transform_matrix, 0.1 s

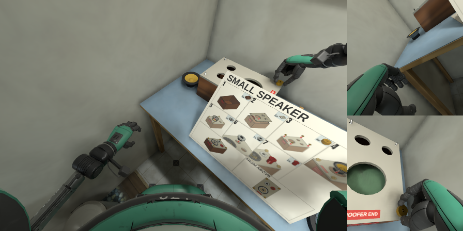R 545 -458 157, -1 -1 -100, 96 28 -1, 6, tips 4 30 125, 26 57 125, 6 44 72, -10 41 65, -21 40 59. L 369 166 -6, 39 -15 -91, -84 35 -41, 46, tips 15 -17 124, 21 -77 125, 4 -77 125, -13 -77 121, -27 -79 109. Base. Head 0 50. Camera 122 -10 528, 56 1 -83, 0 -100 -1
right matrix: -0.281 0.960 -0.008 0.545 0.960 0.281 -0.008 -0.458 -0.006 -0.010 -1.000 0.157; gripper: 0.006; thumb: 0.004 0.030 0.125; index: 0.026 0.057 0.125; middle: 0.006 0.044 0.072; ring: -0.010 0.041 0.065; little: -0.021 0.040 0.059
left matrix: -0.377 -0.842 0.386 0.369 -0.926 0.347 -0.147 0.166 -0.010 -0.413 -0.911 -0.006; gripper: 0.046; thumb: 0.015 -0.017 0.124; index: 0.021 -0.077 0.125; middle: 0.004 -0.077 0.125; ring: -0.013 -0.077 0.121; little: -0.027 -0.079 0.109
base: 0.000 0.000 0.000
head: -0.002 0.872

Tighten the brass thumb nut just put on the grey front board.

right matrix: -0.280 0.960 -0.007 0.546 0.960 0.280 -0.008 -0.458 -0.006 -0.009 -1.000 0.157; gripper: 0.000; thumb: 0.017 0.039 0.122; index: 0.019 0.051 0.122
left matrix: -0.377 -0.842 0.385 0.369 -0.926 0.347 -0.147 0.166 -0.010 -0.412 -0.911 -0.006; index: 0.021 -0.078 0.126; middle: 0.004 -0.078 0.125; little: -0.028 -0.079 0.109
